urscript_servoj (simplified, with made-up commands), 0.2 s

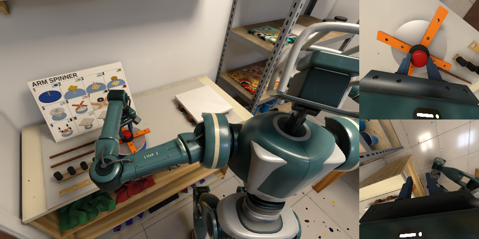R joints 96 61 -77 116 -79 105 125, 390 -257 189, -1 0 -100, -92 -38 1, 34. L joints 98 115 -92 113 -91 97 -138, 233 552 105, 0 0 -100, -70 71 0, 39. Torso joints 342. Base. Camera -327 345 771, 70 -4 -71, -1 -100 5
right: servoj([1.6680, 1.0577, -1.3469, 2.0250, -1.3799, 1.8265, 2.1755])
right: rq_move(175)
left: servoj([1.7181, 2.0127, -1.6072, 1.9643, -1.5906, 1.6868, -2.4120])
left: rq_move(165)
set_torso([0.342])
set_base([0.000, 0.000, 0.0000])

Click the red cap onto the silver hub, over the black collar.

left: servoj([1.7106, 2.0154, -1.6255, 1.9655, -1.5973, 1.6617, -2.4129])
left: rq_move(183)
set_base([0.000, 0.000, 0.0003])
